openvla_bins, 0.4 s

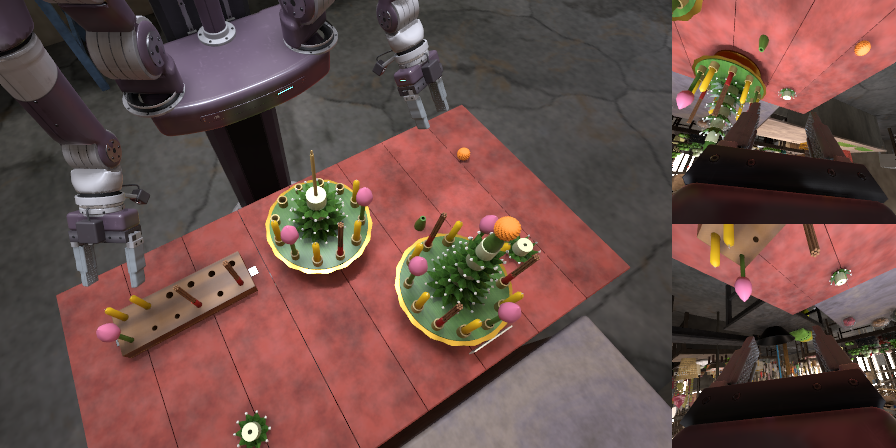R -396 96 621, -1 97 26, 100 2 -2, 76. L 217 -247 785, 44 73 52, 68 -65 34, 64. Base. Camera 1662, 0 -47 -89

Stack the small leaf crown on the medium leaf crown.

128 128 128 128 128 128 205 169 123 138 111 131 82 174 128 128 128
